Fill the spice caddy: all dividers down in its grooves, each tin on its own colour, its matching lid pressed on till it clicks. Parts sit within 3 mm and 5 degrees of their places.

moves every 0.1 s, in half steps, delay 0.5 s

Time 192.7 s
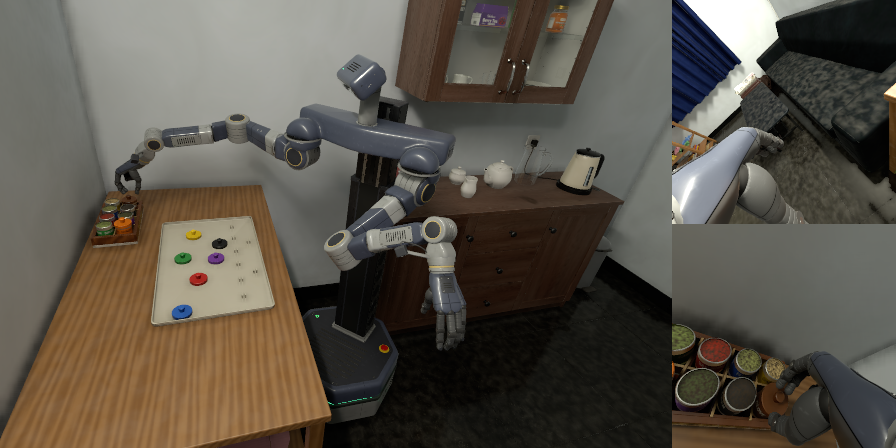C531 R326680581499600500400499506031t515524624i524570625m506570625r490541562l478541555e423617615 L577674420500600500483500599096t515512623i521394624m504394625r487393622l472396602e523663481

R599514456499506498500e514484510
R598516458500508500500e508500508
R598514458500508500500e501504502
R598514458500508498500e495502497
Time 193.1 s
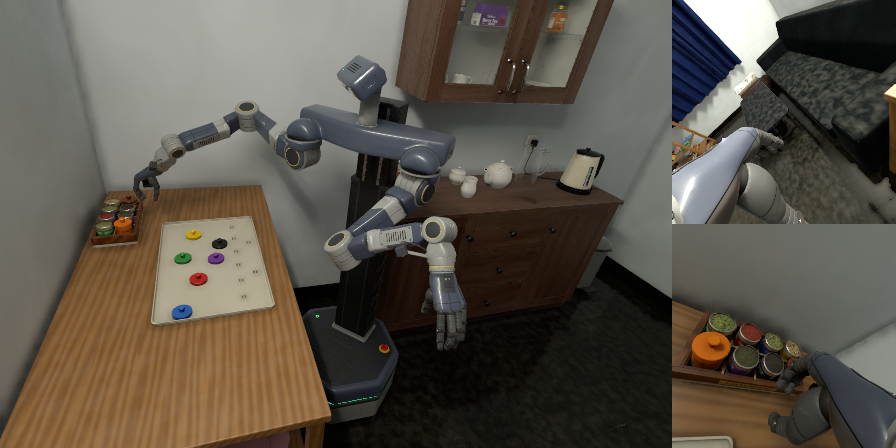C531 R347683572500600500401500512031t515524624i524570625m507570625r490541564l479539559e430609621 L577674420500600500483500599096t515512623i521394624m504394625r487393622l472396602e523663481

R597514457500508498500r500499501e488504491
R597516457500506498500e480506479
R598516458500506498500e475508476
R598514458500508500500e467514467
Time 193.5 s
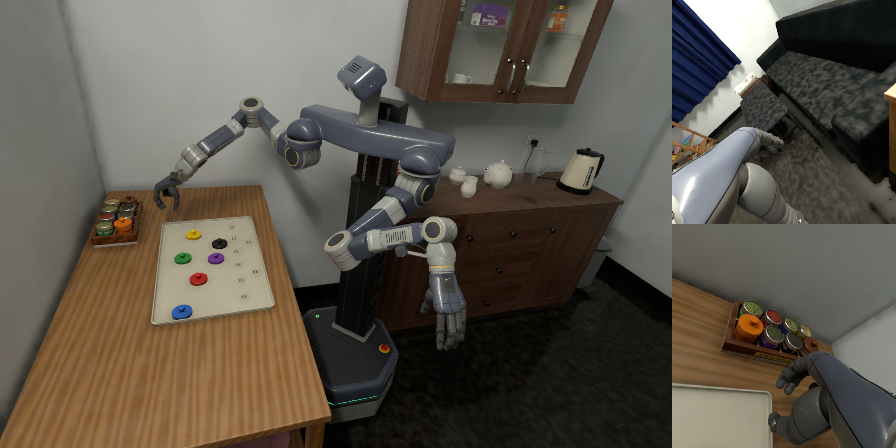C531 R369686563499600500401499517031t515524624i524570625m507570625r490541565l479539560e433608623 L577674420500600500483500599096t515512623i521394624m504394625r487393622l472396602e523663481

R597514457500508500500e458522453
R592516460500508498500e455528448
R584518465500506498500e456534444
R564520472500504498500e463532448
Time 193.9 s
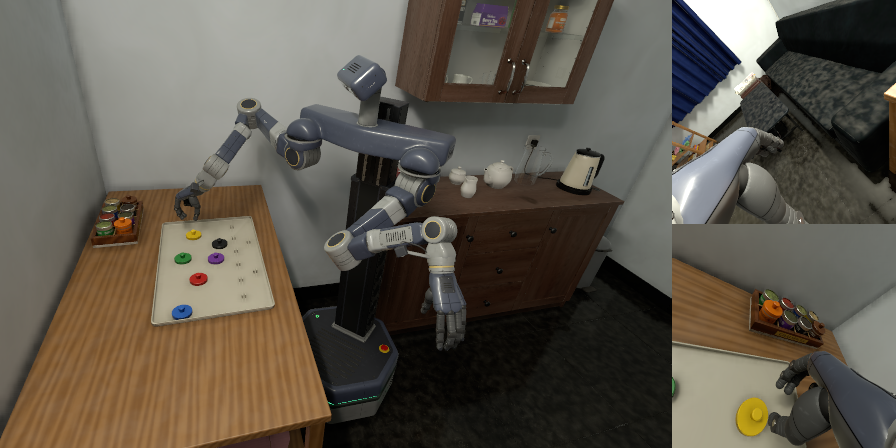C531 R390690554500600500402500522031t515524624i524570625m507570625r490540566l479539560e429609620 L577674420500600500483500599096t515512623i521394624m504394625r487393622l472396602e523664481

R541518483e476526461
R520512492500502500500e487516478
hold
hold
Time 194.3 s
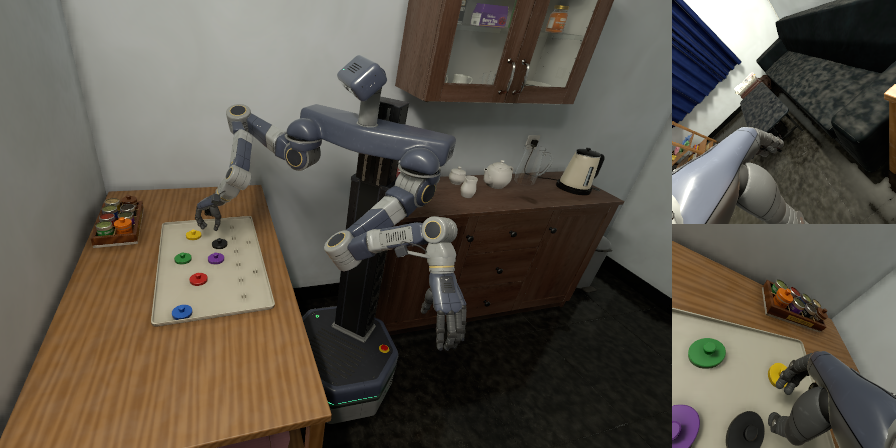C531 R410693545500600500404500527031t515524624i524570625m507570625r490540566l479539560e420615609 L577674420500600500483500599096t515512623i521394624m504394625r487393622l472396602e523664481

hold
hold
hold
hold
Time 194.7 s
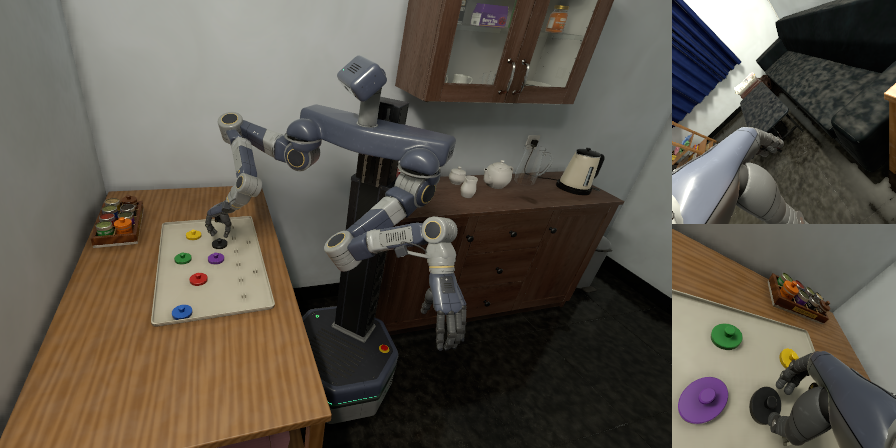C531 R415696543500600500404500529031t515524624i524570625m507570625r490540566l479539560e417618604 L577674420500600500483500599096t515512623i521394624m504394625r487393622l472396602e523663481

R502500500
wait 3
R502512500t500505500i500495500m500495500
R502526500
R502528499t500505500i500495500
R502522500t500505500i500495500m500495500
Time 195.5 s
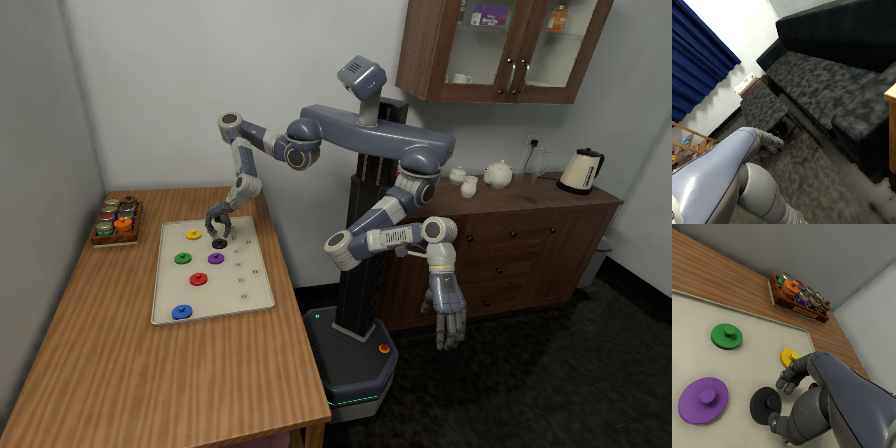C531 R415696543500600500404500529031t515524624i524570625m507570625r490540566l479539560e417618604 L577674420500600500483500599096t515512623i521394624m504394625r487393622l472396602e523663481

R502512500t500504500i500495500m500495500
Rt500504500i500494500
Rt500504500i500494500m500495500
Rt500502500i500494500m500495500
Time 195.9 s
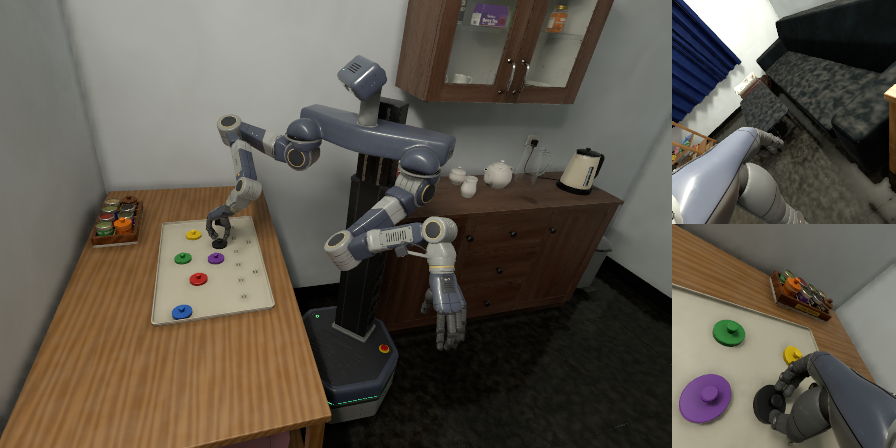C531 R415701543500600500404500529022t515528624i524565625m507565625r490540566l479539560e416622603 L577674420500600500483500599096t515512623i521394624m504394625r487393622l472396602e523663481

Rt500500499i500499500m500498500
R501500502t501508498i499497499m499498499r500500499
Rt501516495i498495497m499496497r500500497l501500497
R500496502t502520494i498491497m499494497
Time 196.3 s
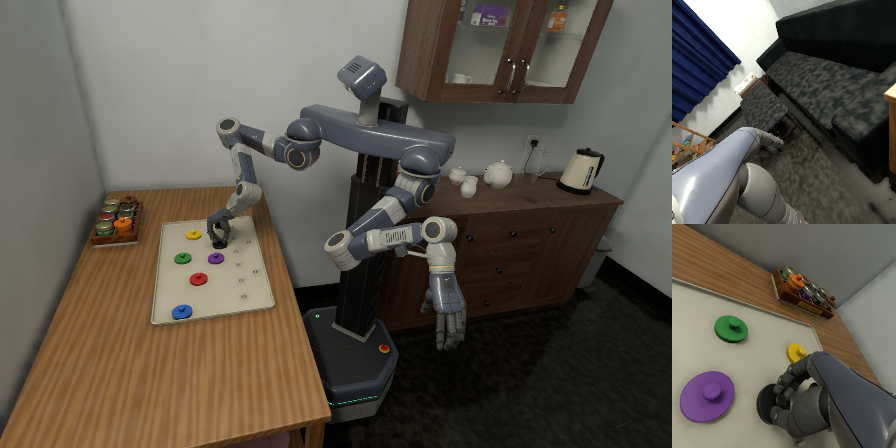C531 R415702542500600500404500529013t515532625i524560626m507560625r490540566l479539560e416623602 L577674420500600500483500599096t515512623i521394624m504394625r487393622l472396602e523663481

R489482504r500500497
R473466510500502500500i498490497m500493497r500500497l501500497e512466517
R448460519500506500500t502516495i498489496r500500497e520456529
R424462525500506502500r500500497e527462541
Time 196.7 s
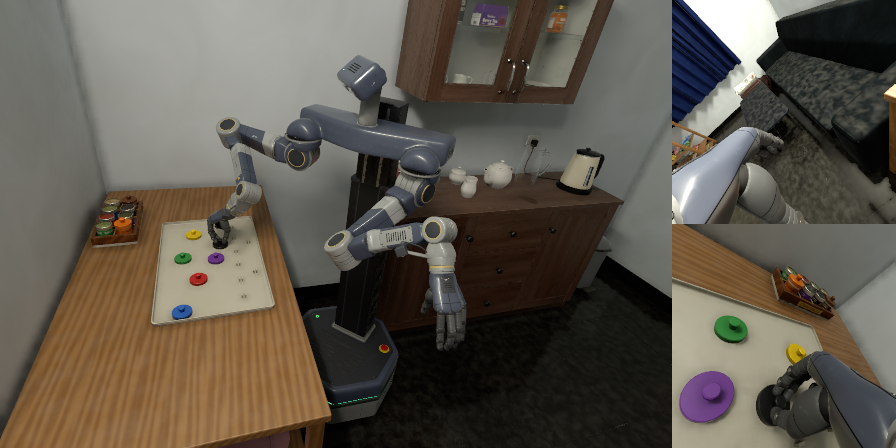C531 R415703543500600500404500529011t515533624i524558626m506559625r490540565l479539559e416623603 L577674420500600500483500599096t515512623i521394624m504394625r487393622l472396602e523663481

R411466530498506500500r500500497l500500498e530468538
R406472533498508500500e526472531
R404476533500508502500
R404478533500508502500r500501498l500501498
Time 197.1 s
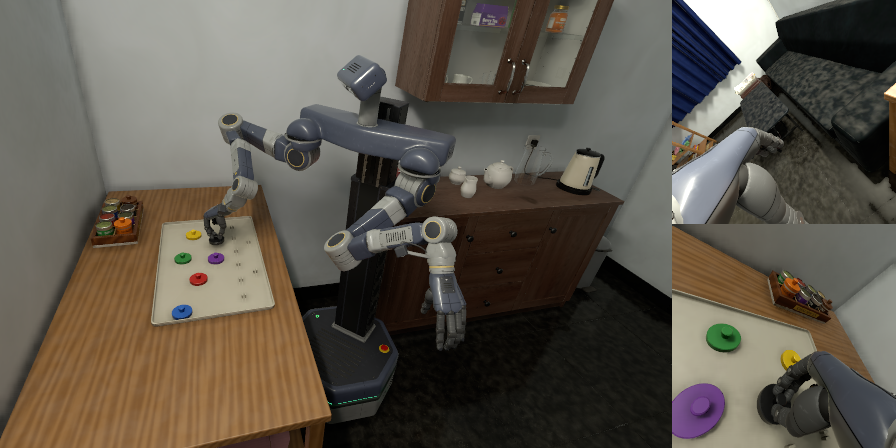C531 R408697545500600500405500531009t515535624i524559626m506559625r490540561l479539555e418617607 L577674420500600500483499599096t515512623i521394624m504394625r487393622l472396602e523663481

R402478532500508500500e502496500
R402480532500508500500e497496495
R404480533500508502500r499501499l500501499e492502490
R404482533500508502500e489510487
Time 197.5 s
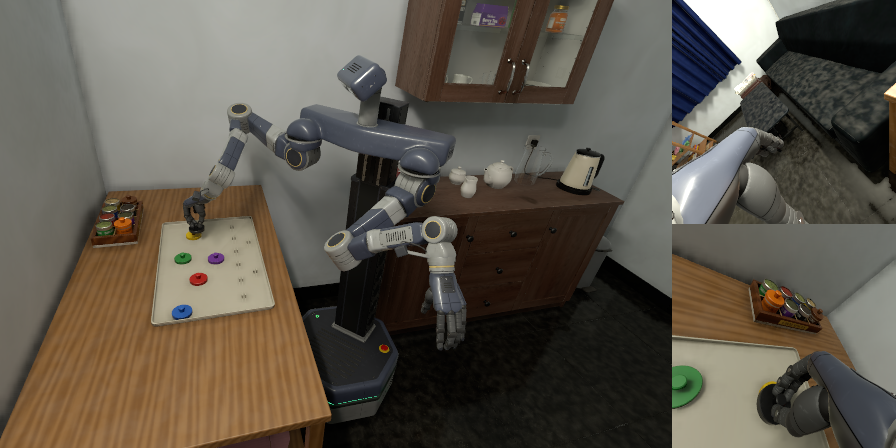C531 R387691551500600500407500536009t515534624i525558626m506559625r491539559l479539553e424611614 L577674420500600500483500599096t515512623i521394624m504394625r487393622l472396602e523664481

R404480531500508502500e483510477
R404480531500508502500r500502499l500501500e480512473
R402482532501508502500e475518465
R403486535501510502500e473522459
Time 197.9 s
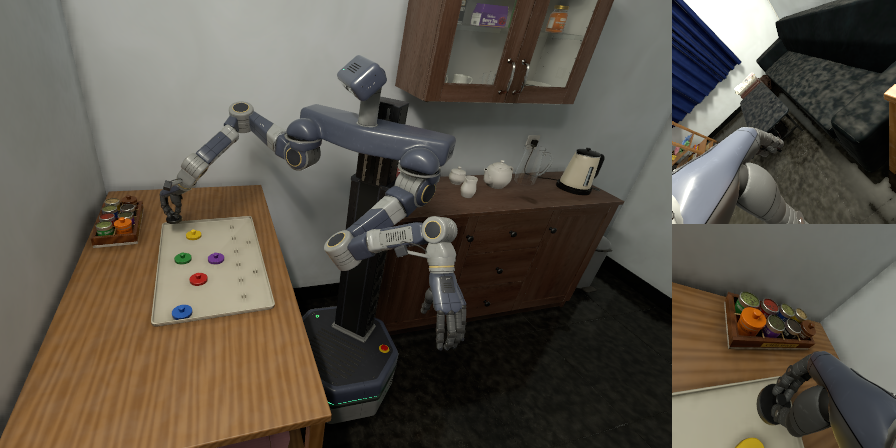C531 R368687557501600500409501541009t515534624i525558626m506559625r491540557l479540552e424610614 L577674420500600500483500599096t515512623i521394624m504394625r487393622l472396602e523663481

R408490532500508502500e470524452
R415496527500508502500e472524446
R437508522
R462514514501504502500
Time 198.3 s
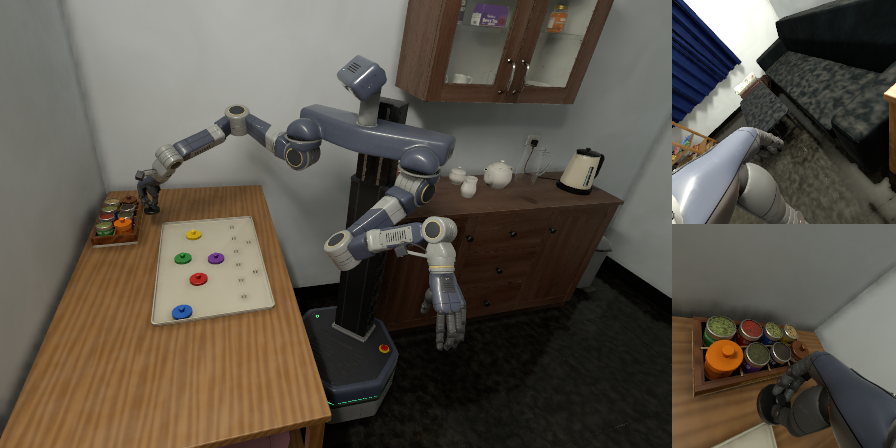C531 R343683564501600500412501547009t515534624i525558626m506559625r490542556l478542551e420613608 L577674420500600500483500599096t515512623i521394624m504394625r487393622l472396602e523663481

R484510506
R498502501500500502500
hold
hold
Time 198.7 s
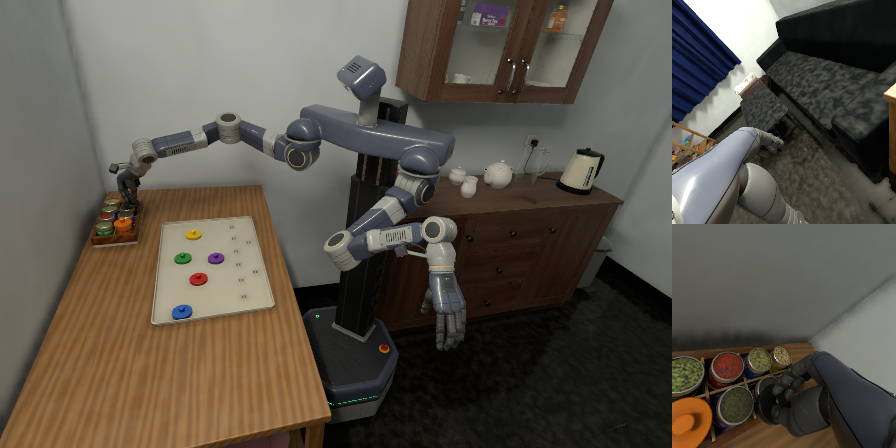C531 R325683570501600500414501552009t515534624i525558626m506559625r490543556l478542551e414619598 L577674420500600500483500599096t515512623i521394624m504394625r487393622l472396602e523663481

hold
hold
R500504500
R500512500
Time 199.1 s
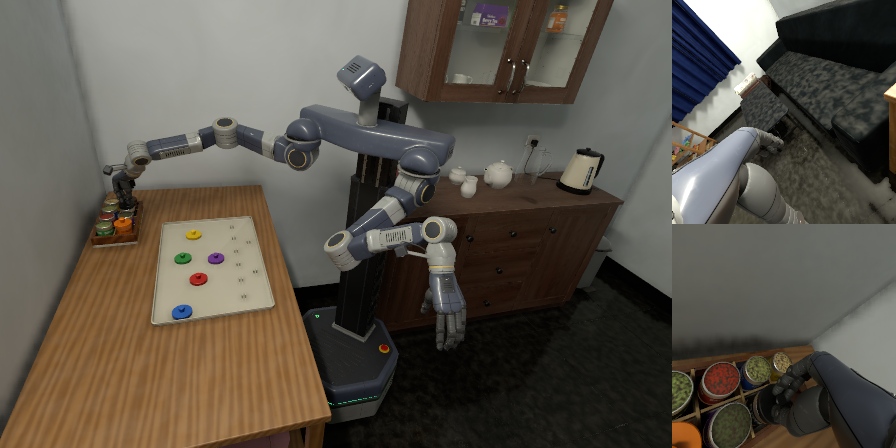C531 R322685571500600500415500552009t515534624i525558626m506559625r490543556l478542551e414621596 L577674420500600500483500599096t515512623i521394624m504394625r487393622l472396602e523663481

R500520500
R502524500
R504526501
R504534499
R504536501
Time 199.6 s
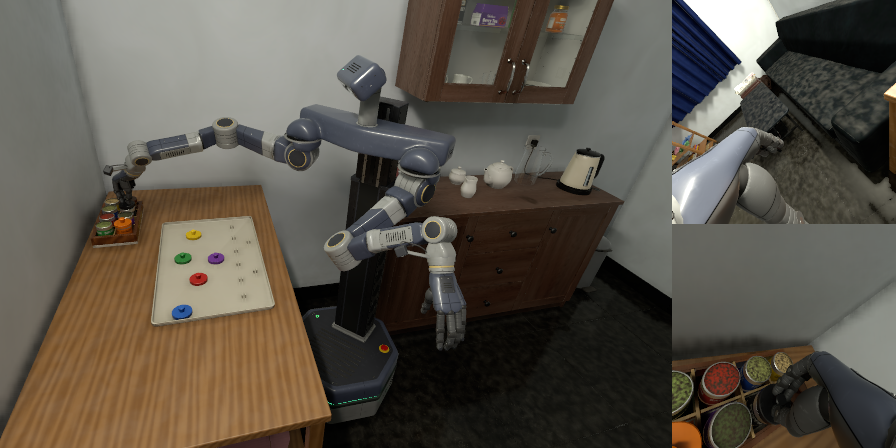C531 R322685571500600500415500553009t515534624i525558626m506559625r490543556l478542551e413621596 L577674420500600500483500599096t515512623i521394624m504394625r487393622l472396602e523663481

R502532500
R502516500
R502502500
R502498500
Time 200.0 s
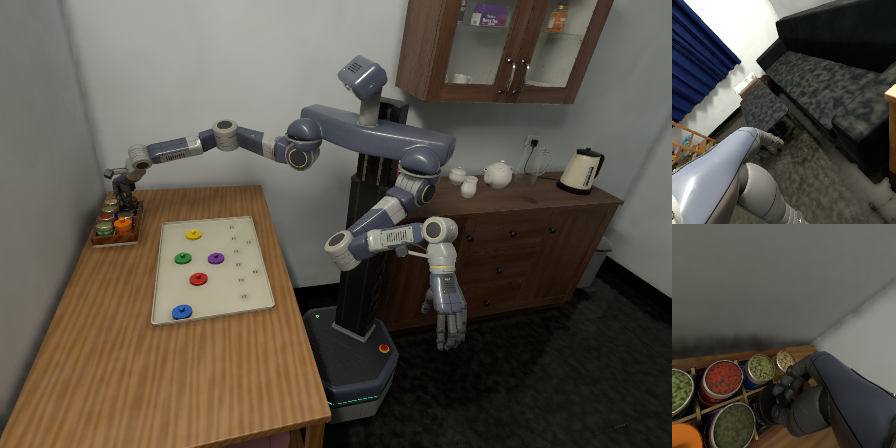C531 R322688571498600500415499552009t515534624i525558626m506558625r490543556l478542551e413624595 L578674420499600500483499599096t515512623i521394624m504394625r487393622l472396602e523663481

hold
hold
hold
Rt502513496i498493498m500495498
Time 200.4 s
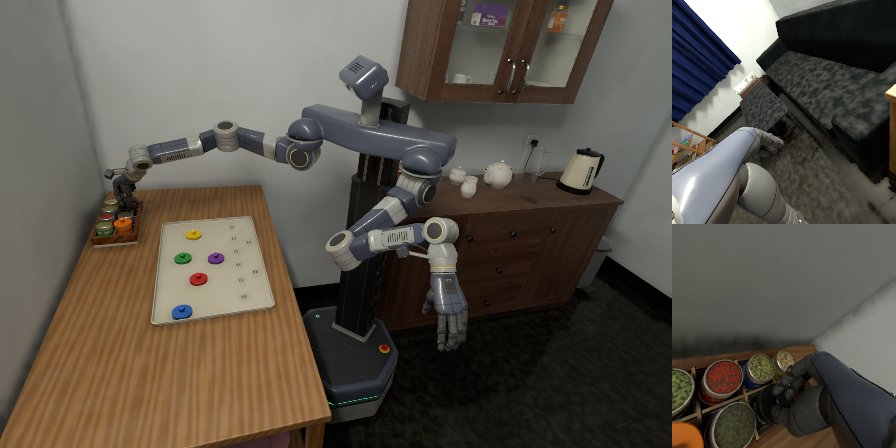C531 R322688571499600500415499553009t515534624i524558626m506558625r490543556l478542551e413623595 L577674420499600501483499599096t515512623i521394624m504394625r487393622l472396602e523664481

R504500501t500504499i499498499m500498499
Rt500499500i500501500m500501500
R502498500t500498500i500502500m500502500
R502494500t500497500i500503500m500503500
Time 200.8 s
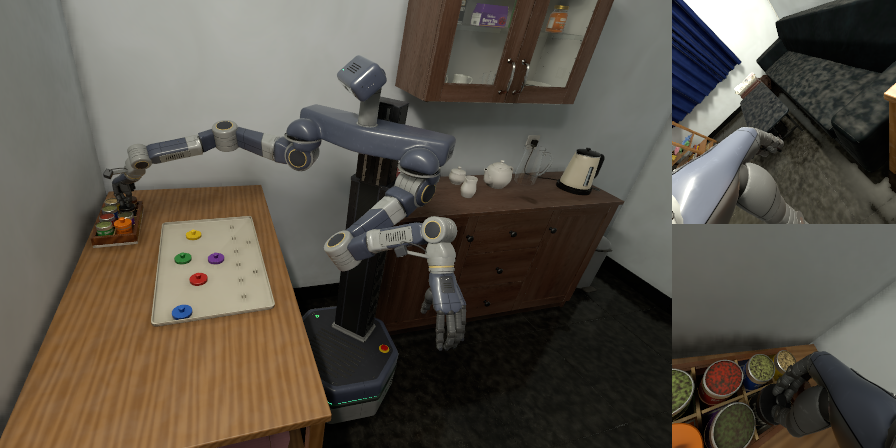C531 R322688571500600500415500553009t515534624i525558626m506558625r490543556l478542551e413623596 L577674420500600500483500599096t515512623i521394624m504394625r487393622l472396602e523663481

R504488499t500496500i500504500m500504500
R509470498t500491500i500511500m500510500r500500503l501498502e500478500
R518456492500496500500t500493500i500509500r500499504l500499503
R547462476500490500500m500505501r500498507l501498506
R575478462500484500500i499501500r500499504l500499505
R591496454500480500500t501500500r500500504l500499502e526472547
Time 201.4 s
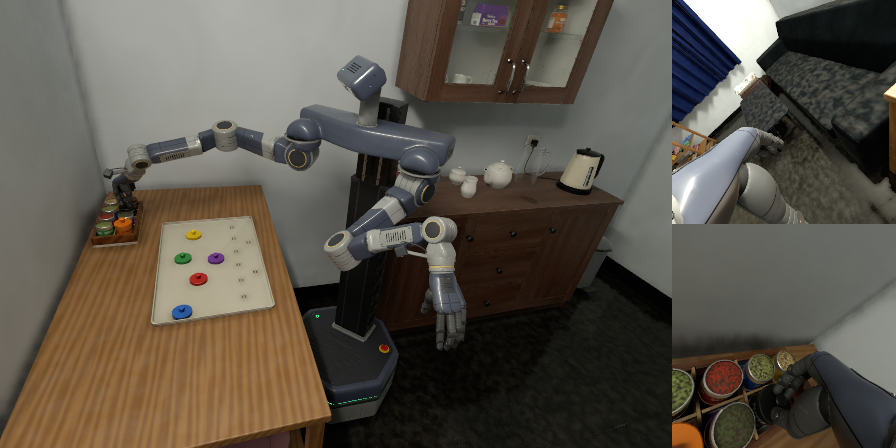C531 R322687571500600500415500552016t514531624i524562626m506562625r490543556l478542551e413623596 L577674420500600500483500599096t515512623i521394624m504394625r487393622l472396602e523663481

R596508451500478500500r500500502l500500502e524474539
R596514449500476500500r500500502e521482532
R594514448500478500500r500500502e517490525
R594514448500478498500r500500502l500500501e512492517
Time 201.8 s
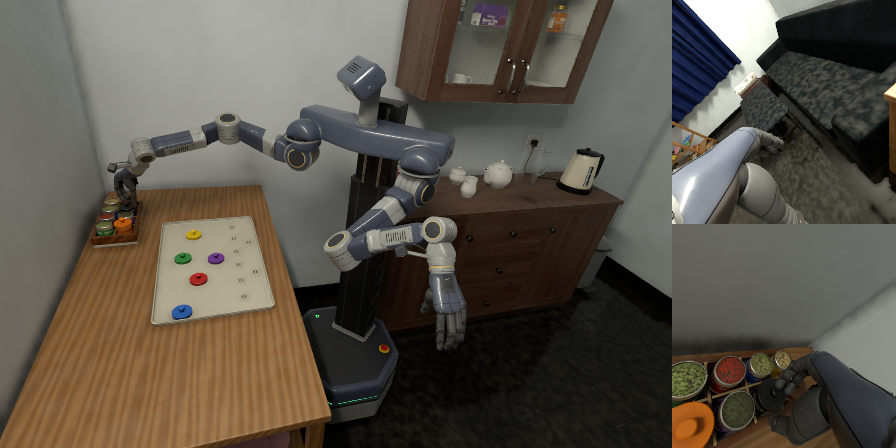C531 R329681567500600500412500548031t514524624i524570626m506570625r490541561l479540555e415617600 L577674420500600500483499599096t515512623i521394624m504394625r487393622l472396602e523663481

R596514449500478498500r500499501e508492510
R596516449498478500500r500499501l501500501e504498507
R596516451498478500500e500504500
R596516451500478498500e496502493
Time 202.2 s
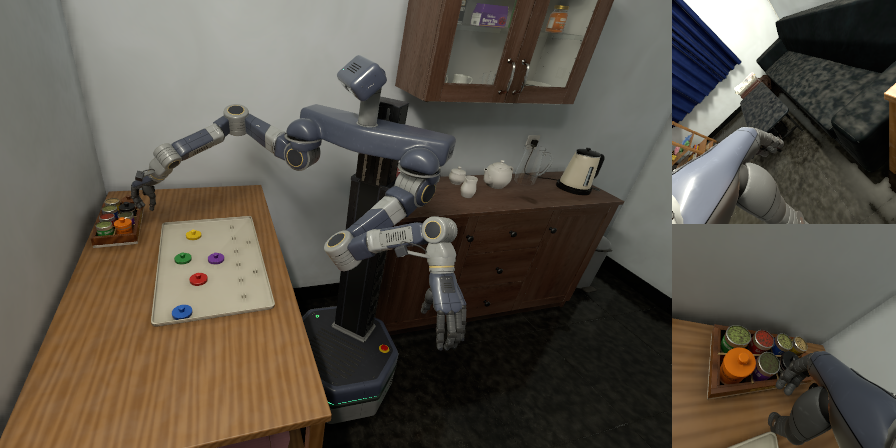C531 R349682556499600500405499533031t515524624i524570626m506570626r490541564l478539558e420612609 L577674420500600500483500599096t515512623i521394624m504394625r487393622l472396602e523664481

R594514448500478498500e491502487
R594514448500478500500e486506480
R594514448500478500500e481510475
R594514448500478500500e476514461
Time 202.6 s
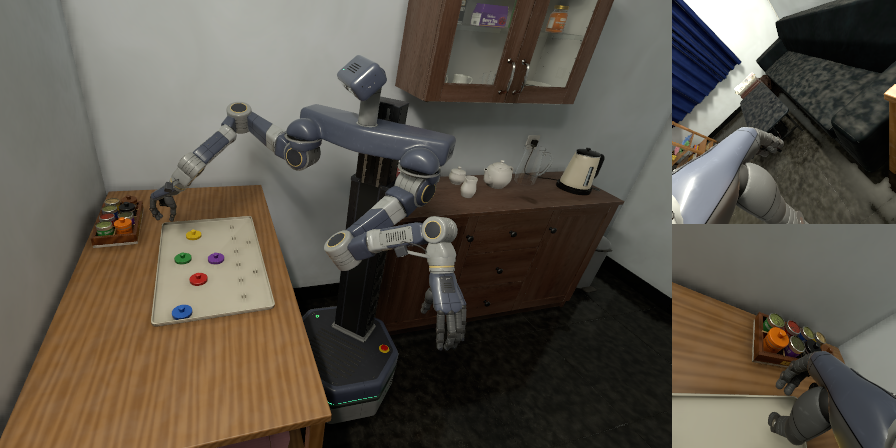C531 R372686544499600500401499514031t515524624i524570626m506569626r490540566l479539559e423610612 L577674420500600500483500599096t515512623i521394624m504394625r487393622l472396602e523663481

R594516450500478498500e474516455
R592518452500478498500e473520450
R582516456500480500500e475522443
R563518468500486500500
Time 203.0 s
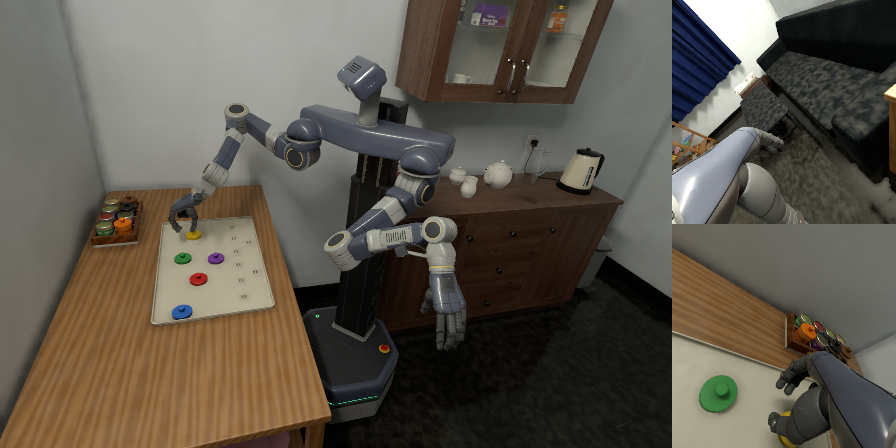C531 R390690534499600500400499500031t515524624i524570626m506569626r490540566l479539559e421611610 L577674420500600500483500599096t515512623i521394624m504394625r487393622l472396602e523663481

R542520479500490500500
R521514491
hold
hold
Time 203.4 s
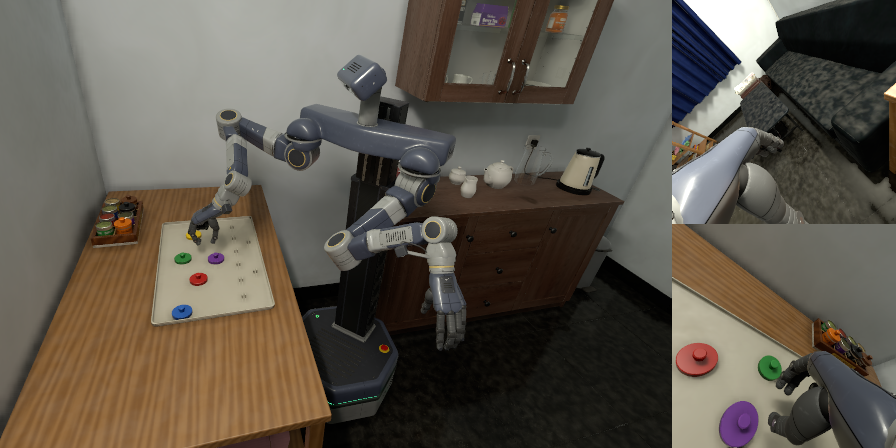C531 R412694522499600500402499482031t515524624i524570626m506569626r490540566l479539559e414616597 L577674420500600500483500599096t515512623i521394624m504394625r487393622l472396602e523663481

hold
R501510502t500505500i500493500m500494500
R501522504499500498500
R501526504t500505500i500493499m500494499
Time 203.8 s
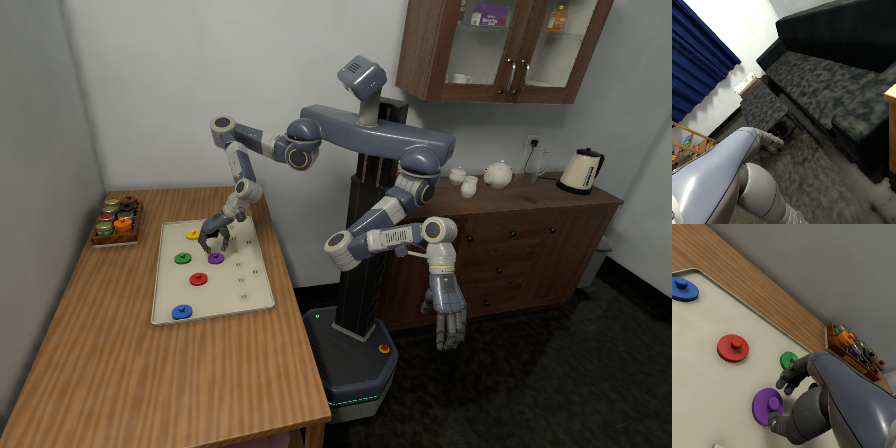C531 R418697520499600500403499477031t515524624i524570626m506569626r490540566l479539559e413619592 L577674420500600500483500599096t515512623i521394624m504394625r487393622l472396602e523663481

R500520502t500505500i500493499m500493499
R502512500t500504500i500494500
Rt500504500m500495500
Rt499500500i500495500m500495500
Rt500504499i500498499m500499499
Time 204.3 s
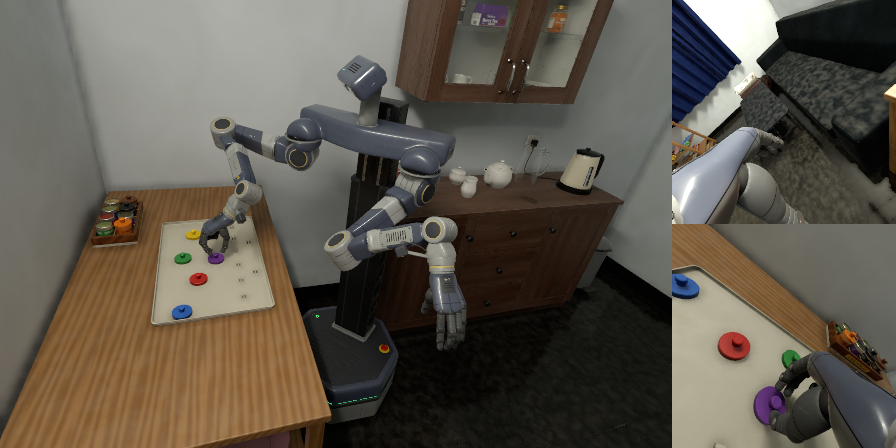C531 R418700520501600500403500477021t515528624i524564626m506564626r490540566l479539559e413622593 L577674420500600500483499599096t515512623i521394624m504394625r487393622l472396602e523663481

Rt501511497i499496498m500497498r500500498l500500498
Rt502519494i498494497m500495497r500500497
Rt502518494i498493497m500493497l500500497
R500496502i498491497m500492496r500500497
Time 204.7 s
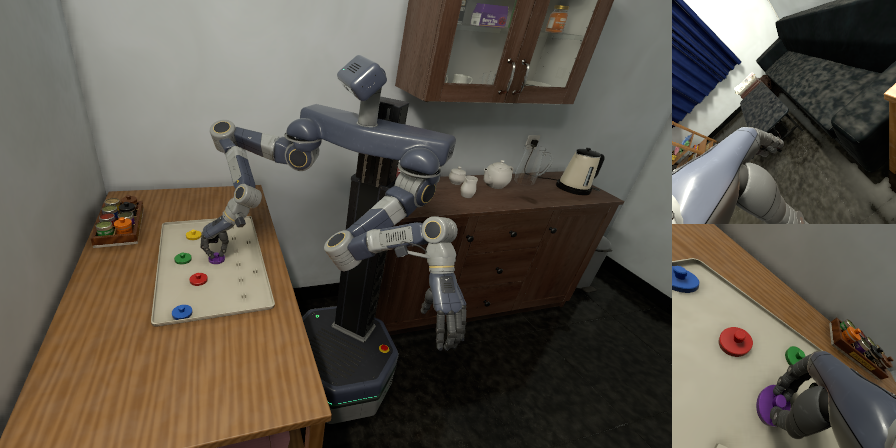C531 R417702520500600500403500477013t515531625i524559626m506559625r490540566l479539559e412623593 L577674420500600500483500599096t515512623i521394624m504394625r487393622l472396602e523663481

R488482507r500500497l501500498e505480512
R470468515r500500497l501501498e512460526
R445464526r500500497l500501498
R422468535
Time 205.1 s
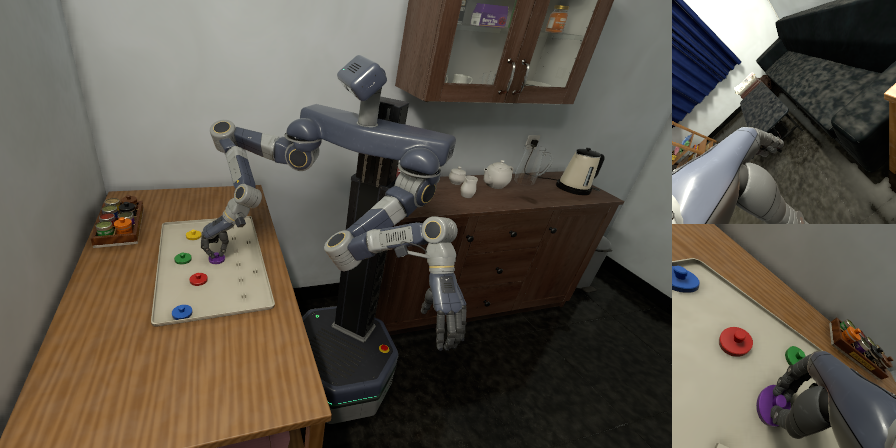C531 R418702520501600500403500477010t515533624i524558625m506558625r490540564l479539558e412623593 L577674420500600500483500599096t515512623i521394624m504394625r487393622l472396602e523663481

R410472542r500500497l500500498e534464555
R405472543e533464545
R404472541r500501498l500501498e528470538
R404472541e524478528
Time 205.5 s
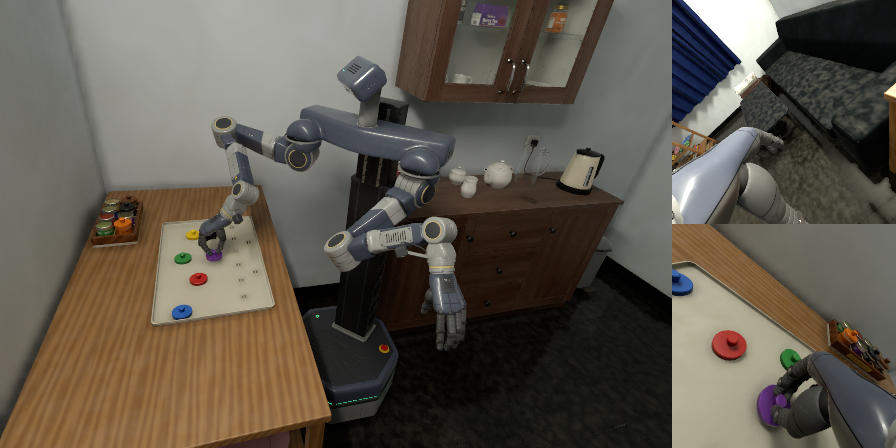C531 R414699521500600500403500477009t516534624i523557625m507558625r490540561l479540555e414619596 L577674420500600501483499599096t515512623i521394624m504394625r487393622l472396602e523664481

R406472541e518482519
R406472541r499501499l500501499e512486511
R405472543e506494508
R405474543e501506504
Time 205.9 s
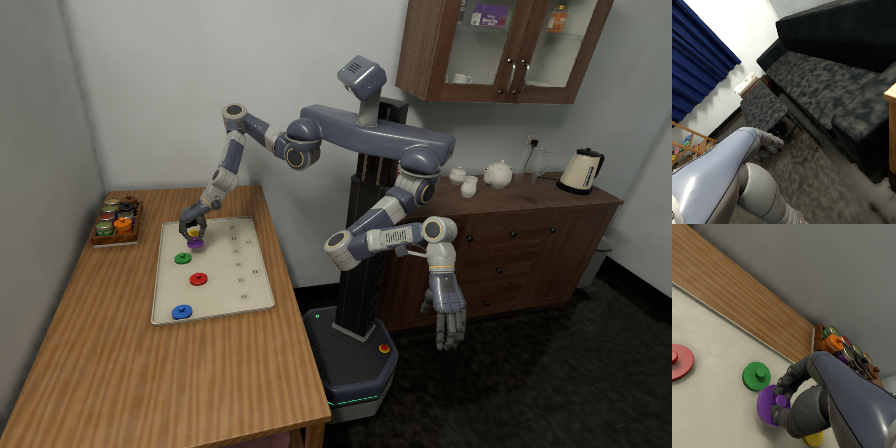C531 R392692531501600500403501477009t516533624i523557625m507558625r491540558l479540553e422609611 L577674420500600500483500599096t515512623i521394624m504394625r487393622l472396602e523663481

R406474541r500502499e495510497
R406472541e490514491
R406472541e486520489
R408478542e480528481
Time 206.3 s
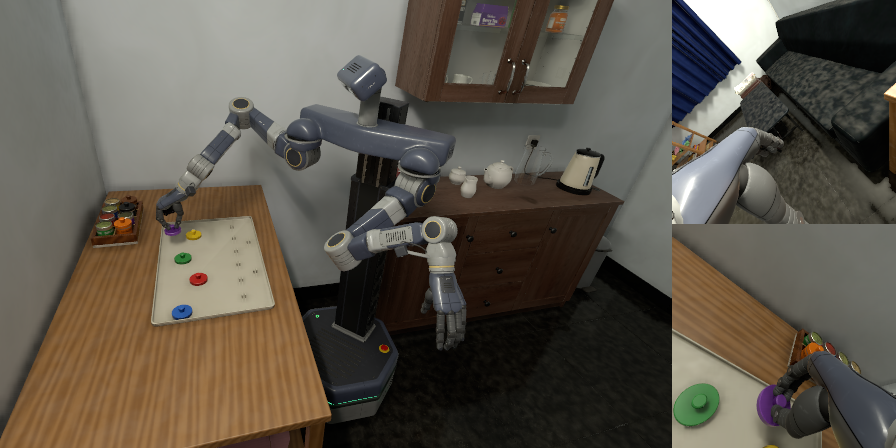C531 R373687538501600500403501477009t516533624i523557625m507558625r490541557l478542552e425606613 L577674420500600500483500599096t515512623i521394624m504394625r487393622l472396602e523663481

R410494540500500502500e477538476
R419510536e474546471
R442522527e479542475
R467528517e486528480
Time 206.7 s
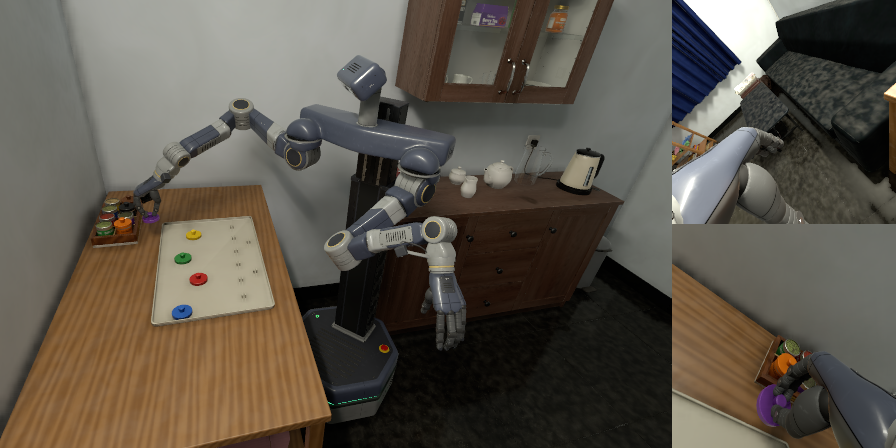C531 R352682547501600500403501477009t516534624i523557625m507558625r490543556l478542551e424608613 L577674420500600500483500599096t515512623i521394624m504394625r487393622l472396602e523663481

R487518509e494514490
Re495506495
hold
hold
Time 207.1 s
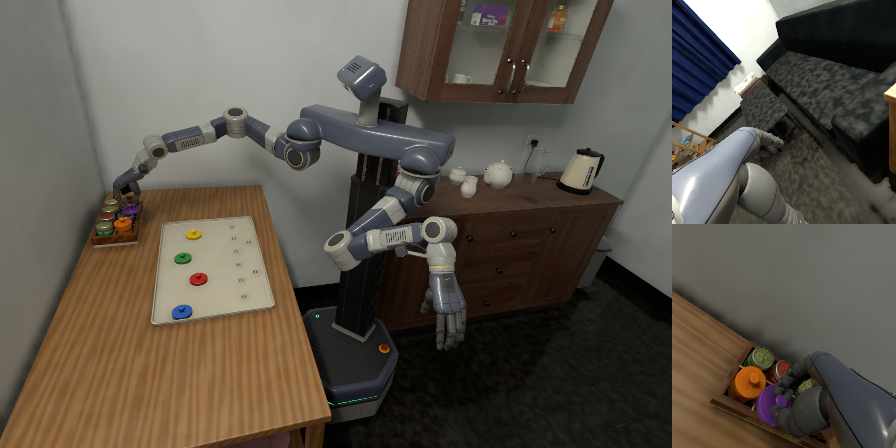C531 R332680555501600499403501477009t516534624i523557625m507558625r490543556l478542551e419616608 L577674420500600500483500599096t515512623i521394624m504394625r487393622l472396602e523663481

R500500498501500502500
R499502494
R501506494
R502510500
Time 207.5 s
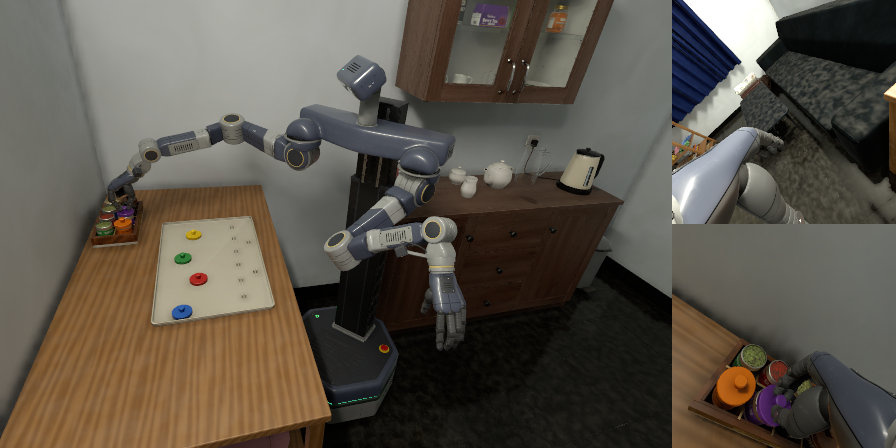C531 R327685557501600500403500477009t516534624i523557625m507558625r490543556l478542551e418619606 L577674420500600500483500599096t515512623i521394624m504394625r487393622l472396602e523663481

R503516503
R504522501
R502526500
R502536500
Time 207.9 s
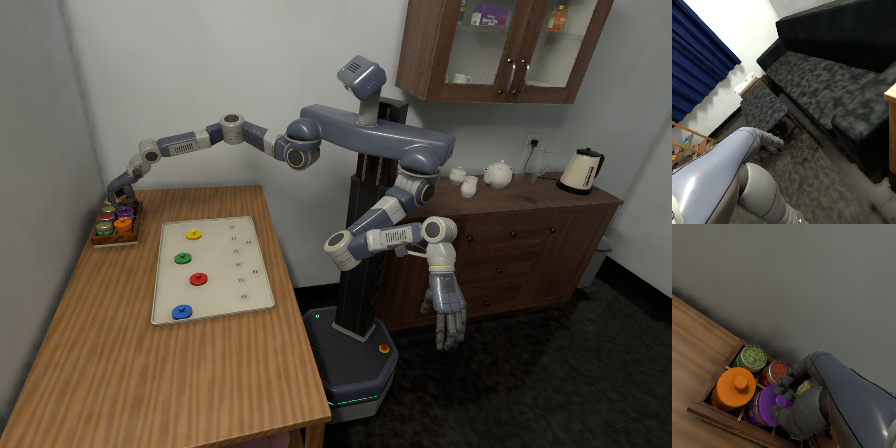C531 R326685556500600500403500477009t516534624i523557625m507558625r490543556l478542551e417620605 L577674420500600500483500599096t515512623i521394624m504394625r487393622l472396602e523663481

R504536501
R504532501
R502516500
R501502502
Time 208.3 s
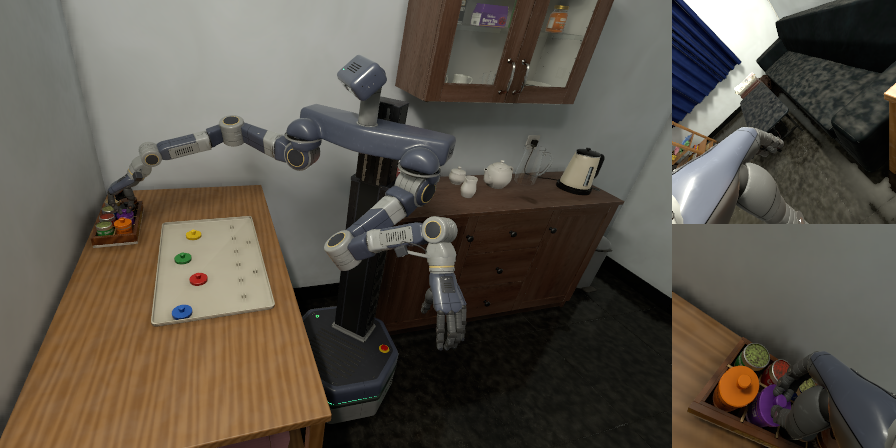C531 R326688556499600500403499477009t515533624i523557625m507558624r490543556l478542551e417621605 L577674420499600500483500599096t515512623i521394624m504394625r487393622l472396602e523663481

R504500501
R504500501
hold
hold
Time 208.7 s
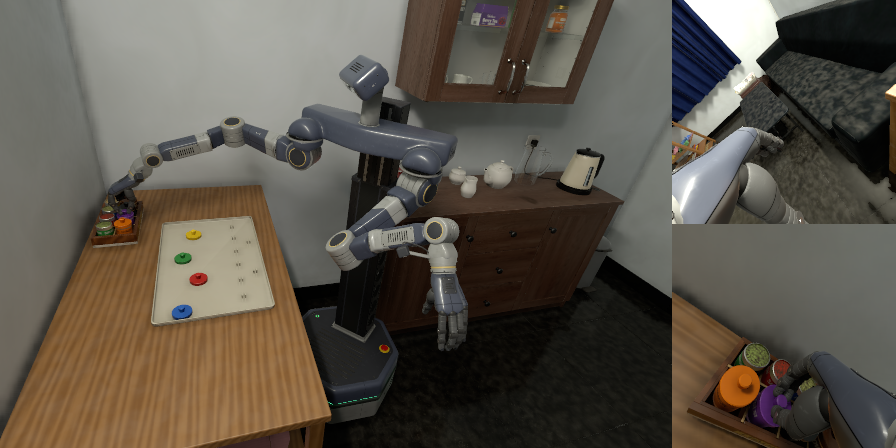C531 R327688556498600500403498477009t515533624i523556625m507558624r490543556l478542551e417622605 L578674420499600501483499599096t515512623i521394624m504394625r487393622l472396602e523664482

Rt501513496i499494498m499494498
R504502501t500504499i500498499m500498499
Rt500499500i500501500m500501500
R504500501t500498500i500502500m501502500
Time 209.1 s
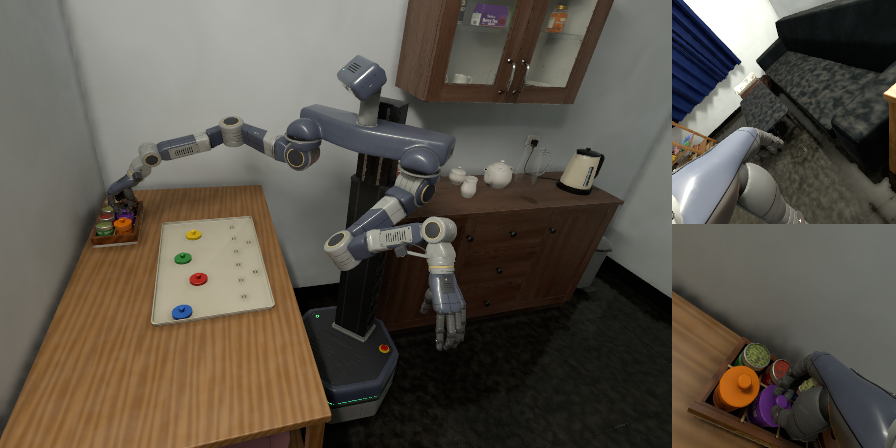C531 R326688556499600500403500477010t515533624i523557625m507558624r490543556l478542551e417622605 L577674420500600500483500599096t515512623i521394624m504394625r487393622l472396602e523663481

R504496501t500497500i499503500m500504500
R504488501t500496500i500504500m500505500
R511470496t500492500i500512500m500510500r500498504l501498503e500480500
R523456489t500495500i500510500r500499504l500499503e507462506
R550462471i500507500m500505501r500498507l500499504
R575478452l500499502
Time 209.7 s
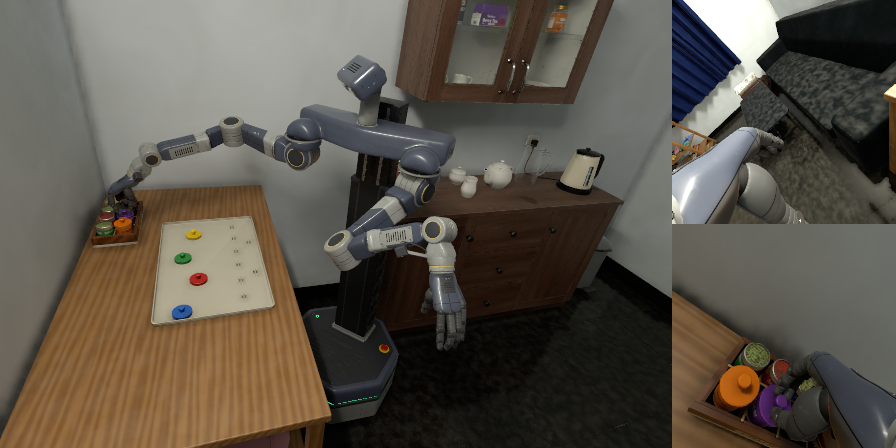C531 R327688556500600500403500477014t515530624i524559625m507560625r490543556l478542551e417622605 L577674420500600500483500599096t515512623i521394624m504394625r487393622l472396602e523663481

R589496445r500500504l501497504
R593510444r500500502l501499504e510466502
R593520444r500500502e504470493
R592524442l500500502e498482489
